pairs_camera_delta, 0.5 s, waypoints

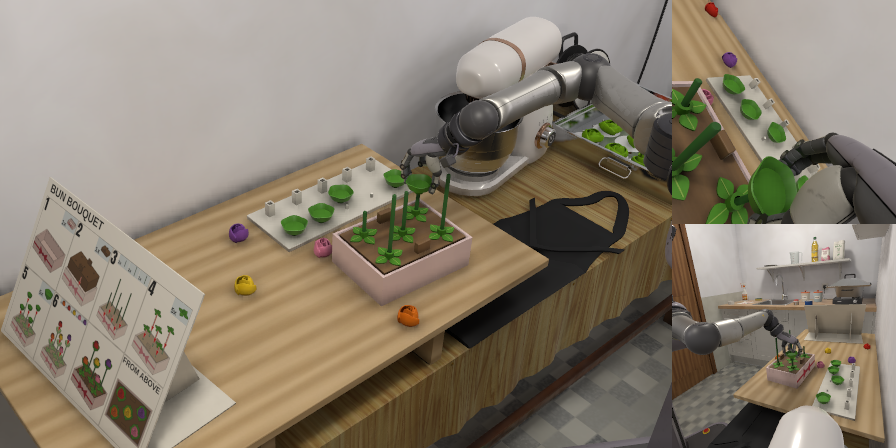R 166 -82 1636, -6 81 59, -76 -42 50, 41, tips 13 10 104, 20 64 105, 5 63 105, -9 36 47. Base. Camera 1167, 2 -80 -59

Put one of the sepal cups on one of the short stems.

position x=+0 y=-4 z=-3 grip=+4 thumb thumb_x=+0 thumb_y=-2 thumb_z=+0 index index_x=+0 index_y=+2 index_z=+0 middle middle_x=+0 middle_y=+2 middle_z=+0 ring ring_x=+0 ring_y=-1 ring_z=+1 | base forward=+0 left=+0 turn_left=+0.0
